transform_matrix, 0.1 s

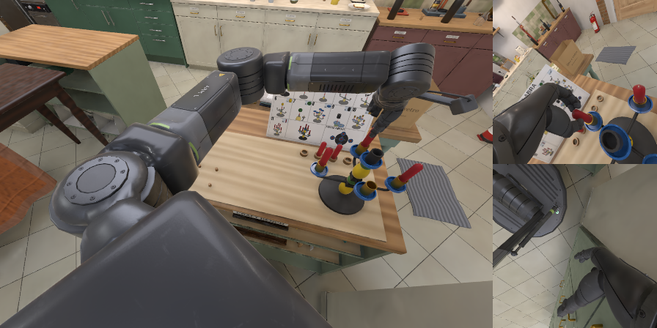R 38 -296 735, -86 -17 -48, 50 -9 -86, 96, tips 15 -12 123, 24 105 124, 6 106 125, -10 40 66, -21 39 60. L 577 54 1096, 1 -1 -100, -100 0 -1, 20, tips 15 -30 124, 24 -65 125, 6 -66 125, -10 -43 56, -22 -42 51. Base. Head 44 53. Camera 45 51 1452, 43 42 -80, 69 -72 0
right matrix: -0.101 0.503 -0.858 0.038 0.981 -0.094 -0.170 -0.296 -0.167 -0.859 -0.484 0.735; gripper: 0.096; thumb: 0.015 -0.012 0.123; index: 0.024 0.105 0.124; middle: 0.006 0.106 0.125; ring: -0.010 0.040 0.066; little: -0.021 0.039 0.060
left matrix: -0.003 -1.000 0.010 0.577 -1.000 0.003 -0.008 0.054 0.008 -0.010 -1.000 1.096; gripper: 0.020; thumb: 0.015 -0.030 0.124; index: 0.024 -0.065 0.125; middle: 0.006 -0.066 0.125; ring: -0.010 -0.043 0.056; little: -0.022 -0.042 0.051
base: 0.000 0.000 0.000
head: 0.767 0.928

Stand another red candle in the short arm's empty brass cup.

right matrix: -0.101 0.504 -0.858 0.038 0.981 -0.095 -0.171 -0.296 -0.168 -0.859 -0.484 0.735; index: 0.023 0.106 0.124; little: -0.022 0.039 0.061
left matrix: -0.034 -0.999 0.010 0.583 -0.999 0.034 -0.007 0.060 0.007 -0.010 -1.000 1.126; gripper: 0.031; thumb: 0.016 -0.024 0.124; index: 0.024 -0.069 0.125; middle: 0.006 -0.070 0.125; ring: -0.010 -0.041 0.060; little: -0.022 -0.041 0.055
